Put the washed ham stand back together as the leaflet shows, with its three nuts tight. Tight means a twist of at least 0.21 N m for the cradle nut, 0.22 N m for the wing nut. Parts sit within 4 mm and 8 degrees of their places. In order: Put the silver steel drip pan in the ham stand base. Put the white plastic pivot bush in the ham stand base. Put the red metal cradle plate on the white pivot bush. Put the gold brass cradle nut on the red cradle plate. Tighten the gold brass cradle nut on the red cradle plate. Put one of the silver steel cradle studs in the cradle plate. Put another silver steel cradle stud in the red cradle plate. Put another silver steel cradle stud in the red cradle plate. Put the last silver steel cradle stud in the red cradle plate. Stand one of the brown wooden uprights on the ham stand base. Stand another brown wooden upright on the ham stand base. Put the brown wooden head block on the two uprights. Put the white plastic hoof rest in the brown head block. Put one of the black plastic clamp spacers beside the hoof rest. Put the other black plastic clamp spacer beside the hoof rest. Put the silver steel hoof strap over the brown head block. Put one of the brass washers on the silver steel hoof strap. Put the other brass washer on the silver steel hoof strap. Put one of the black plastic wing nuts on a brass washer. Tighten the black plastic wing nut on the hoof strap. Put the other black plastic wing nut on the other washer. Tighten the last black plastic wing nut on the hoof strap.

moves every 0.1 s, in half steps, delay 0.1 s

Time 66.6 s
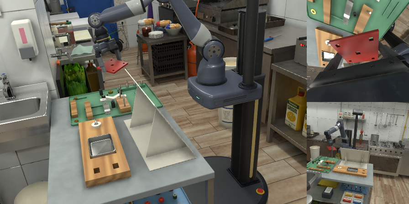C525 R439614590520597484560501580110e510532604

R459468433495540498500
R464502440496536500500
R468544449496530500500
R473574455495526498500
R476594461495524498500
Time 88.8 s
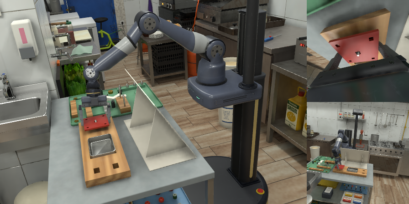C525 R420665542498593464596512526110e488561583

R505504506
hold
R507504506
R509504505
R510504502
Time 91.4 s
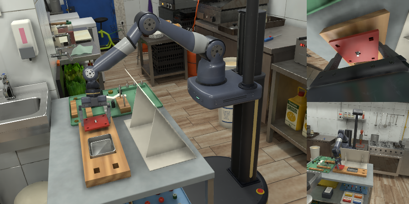C525 R420665542499594465596511527110e488562583

R501506502498502501500
hold
R503504501
R503504501500500500500
R502504499502498499500
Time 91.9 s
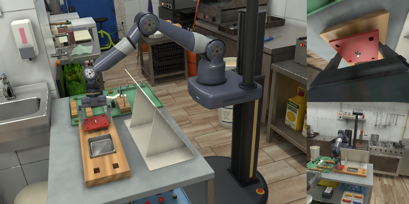C525 R420665542500594465596510526110e487562583

R503502501500498500500
R503502503
hold
R502504504
R501506502
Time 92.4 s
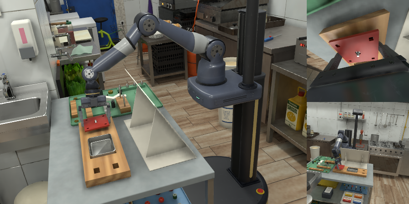C525 R420666542501594465596509527110e487563583

hold
hold
R502504504
R502504505
hold
R506504504
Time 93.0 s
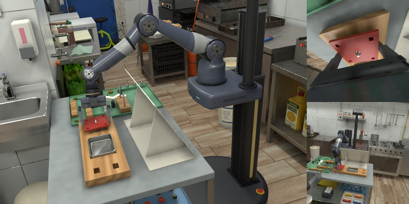C525 R420666542501594465596508526110e487563583

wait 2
R505504502
hold
R503504501
R503504503500500500500
R502504504
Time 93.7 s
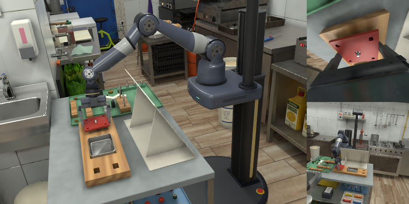C525 R420666542501594465596509527110e487563583

hold
R501504506
R502504504
hold
R501504502501502502500
hold
R501504502499504503500
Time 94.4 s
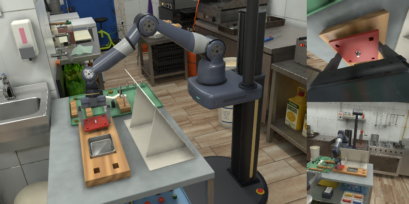C525 R420666542502594466596508526110e487564583

R500504504
R501504506
R501504508
R503504507
R504504509
R507502510
R507504510
R505504506501498502500
R503506503501494502500
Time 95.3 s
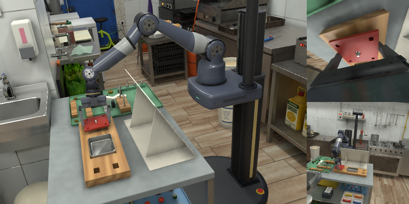C525 R420666543501594465596509525110e487563583

R501504502501492502500
R498504501
R497504499501502502500
R497504499502506504500
R498502501500510504500
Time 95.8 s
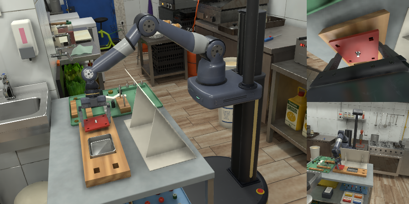C525 R420666543503594466596507527110e487564583

R498502501
R498502501497502503500
R498502501497494503500
R500504500497488503500
R501504502499488503500
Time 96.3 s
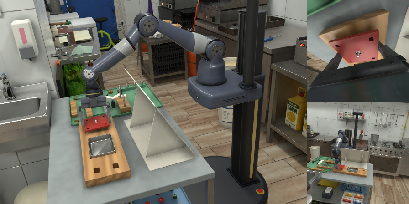C525 R420666542502594466596507526110e487564583

R501502502501492502500
R501502502500498500500
R503502501499500498500
R503502501500502500500
hold
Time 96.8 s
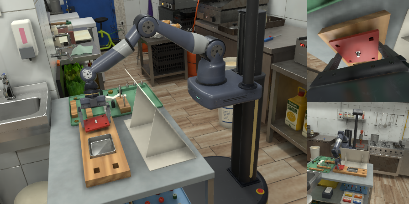C525 R420666542505594465595506530110e486565583

R502504499
R500504500500500500500
R501502502500498500500
R502502499
R504504498500498500500
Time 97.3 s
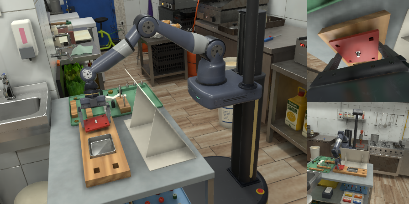C525 R420666542505594466595506530110e486565583

R503504497
R502502495
R503502492
R503504492
R500504489
R499504487
R500502489
R502502495
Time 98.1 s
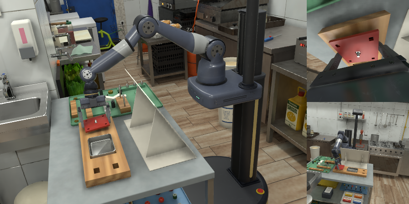C525 R420666542505594466595506530110e486566582

R502504499498502501500
R503504503
R504504505
R504504505500500500500
R502504505500498500500
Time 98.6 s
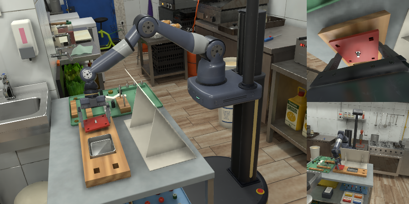C525 R420666542505594465595506530110e486565583

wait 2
R500504504
R501504506
R500504509
R498502510
R498504510
R497504512
R496504515
R501498502500500500500
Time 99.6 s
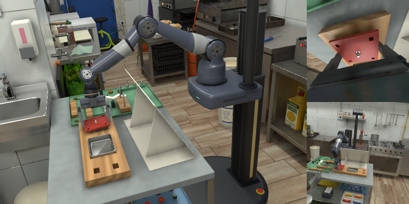C525 R420666542505593465595506530110e486566583

hold
hold
R500498504
hold
R501496502
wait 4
R503498501500500500514
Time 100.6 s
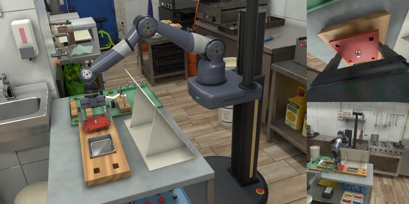C525 R420666542505594465595506530110e486565583

hold
R501498502
hold
R500498504
R499496507
R498494510
R498492514
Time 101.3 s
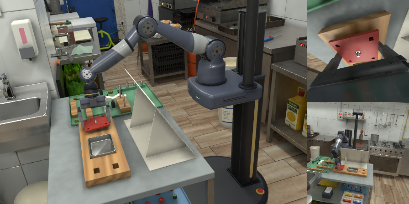C525 R420666542506593465595506530110e486565583

R495490518
R496490520
R494490520
R495490522
R495490522
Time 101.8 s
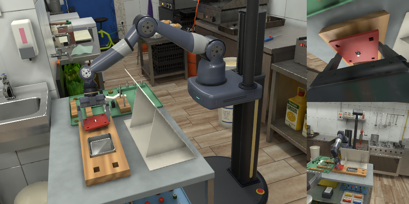C525 R419665544506593464595506530110e486565584

R495490522
R494490520
R496490520
R497490519
R497490517
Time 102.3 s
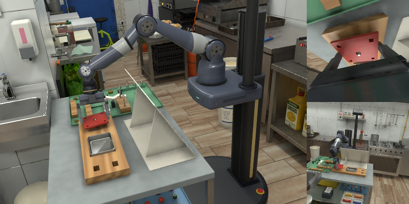C525 R418664547506593464595506530110e485565586

R496484515
R497474512
R500468509
R502470504
R503478501
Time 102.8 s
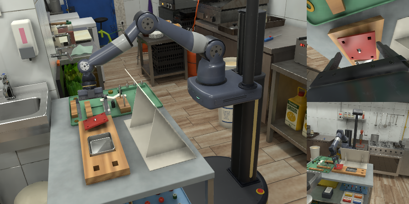C525 R417658550505593465595506530110e486562587

hold
hold
hold
hold
R501496517501496502500
R503494536502494504460
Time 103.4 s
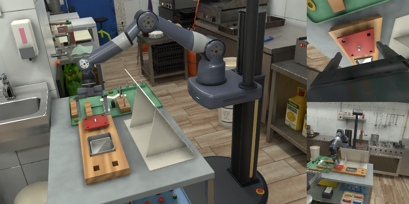C525 R417656550505594465595506531110e487561587

R504490562504488505460
R504486586508484507460
R506484609510478508460
R509480626513476509460
R508480630513474509467
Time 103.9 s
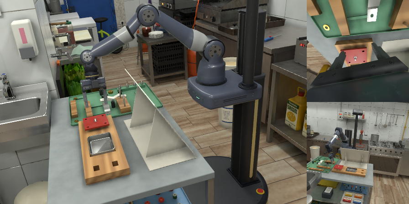C525 R418654569504596471590509543084e489555596

R507482631512474508500
R507490631512474508500
R508498630514474507500
R508506630514474507500
R507516626513474505500
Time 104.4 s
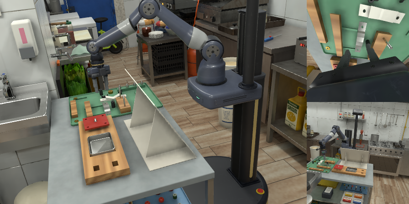C525 R420651608502599484574509567051e492550610

R507526626513474505500
R505530623513474505500
R506534609512478503500
R504534591511482504500
R505538570508486503500
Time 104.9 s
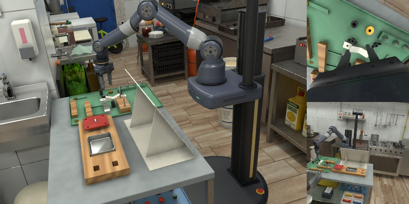C525 R421658638501600494557504582051e491554624

R504536553507488501500
R503534536504492500500
R501530526503496501500
R503520516503496501500
R502512510
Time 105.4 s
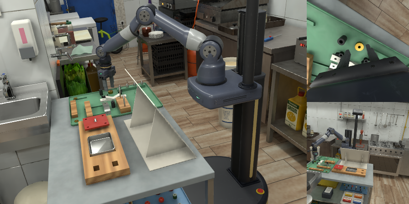C525 R422669652500600499548501587051e488561630

hold
hold
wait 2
R503498501500500500496
R503502501
R503506501500500500496
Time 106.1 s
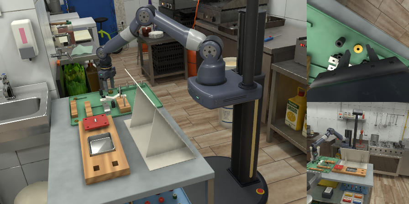C525 R422670653500600500548500588050e488562631

R502508499500500500496
R502508499501500502495
R502508499
R502510499
R502510499
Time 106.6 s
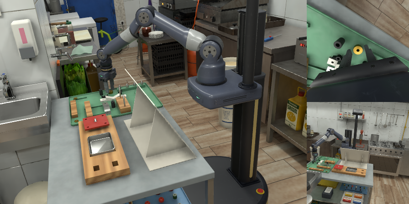C525 R422672653499600500548500588041e487563631

R503510501
R503508501
R502506499
hold
R502498499
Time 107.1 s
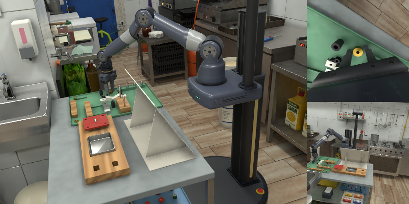C525 R422675653499600500548500588041e487564631

R503496501500500500496
hold
R502498499500500500496
R502498499
R502498499500500500496
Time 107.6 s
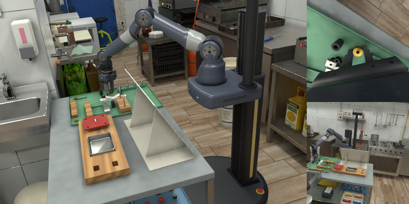C525 R422675653499600500548500588033e487564631

hold
R501498502500500500496
hold
R502498499
hold
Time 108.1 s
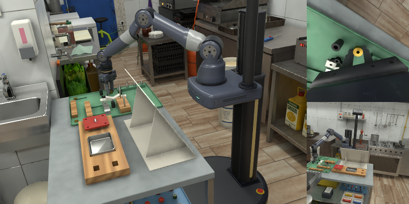C525 R422675653500600500548500588030e487565632

hold
hold
R503492501
R502484499
R502474495500496500500
R502464486500490500500
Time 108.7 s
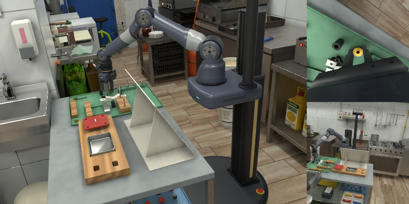C525 R422674653500600500548500588030e487564631

R502454475500478500500
R501452464500466500500
R501458449500456500500
R500468441500448500500
R500478436499442498500
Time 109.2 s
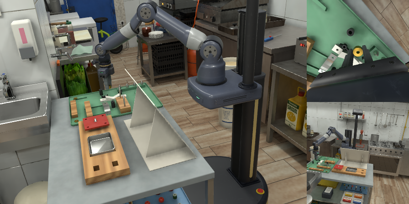C525 R422663645499600500524500597030e490556626

R500484436499442498500
R501488438500444500500
R500490436500442500500
R499490435500442500500
R501490438500444500500
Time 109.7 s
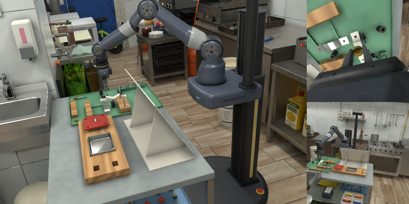C525 R421659627500600500469500595030e491552617

R501490438500442500500
R502492436500442500500
R502490436500442500500
R501490438500442500500
R499490439500442500500
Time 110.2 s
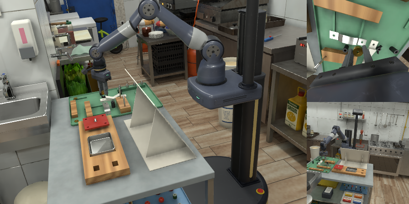C525 R421657612500600500427500569030e492550608

R499490439500444500500
R500490436499442498500
R500492436499442498500
R501492438498444501500
R501492438498444501500
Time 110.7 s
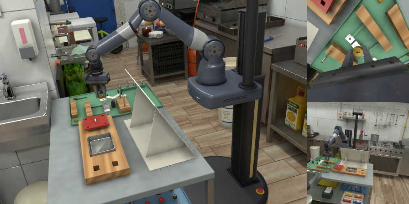C525 R420655592501600500401501514030e492551599

R500492436500442500500
R501494438500442500500
R501492438500442500500
R501492438500442500500
R501492438500444500500
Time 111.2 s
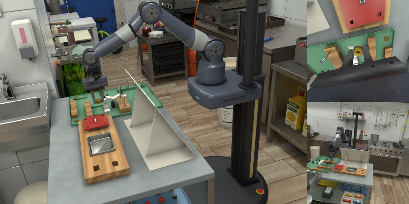C525 R420653575500600500409501459030e492552590

R498492437498444501500
R499494439497444499500
R500498443499446498500
R501504445500448500500
R502512451500454500500
